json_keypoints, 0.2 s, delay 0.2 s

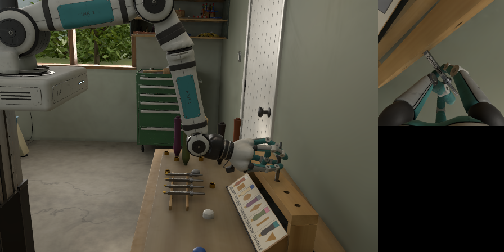R 780 40 1044, 97 1 -24, 24 0 97, 54, tips 0 28 100, 10 -2 148, 23 31 146, -23 31 146, -10 -2 148. Base. Camera 494 -889 1418, 1 96 -27, 100 -1 3
{"arm": {"points": [663.8, 38.3, 1073.0, 771.1, 39.8, 1007.8, 789.2, 39.6, 1079.5], "thumb": [0.0, 27.7, 100.0], "index": [10.3, -2.3, 148.4], "middle": [22.6, 31.3, 146.4], "ring": [-22.6, 31.3, 146.4], "little": [-10.1, -2.2, 148.3]}, "base": [0.0, 0.0, 0.000]}

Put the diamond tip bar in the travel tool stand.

{"arm": {"points": [663.4, 37.6, 1041.1, 770.7, 39.2, 975.9, 788.8, 38.9, 1047.6], "index": [-4.4, -0.2, 140.7], "middle": [23.0, 32.1, 147.0], "ring": [-23.0, 32.1, 147.0], "little": [3.6, -0.1, 140.6]}}
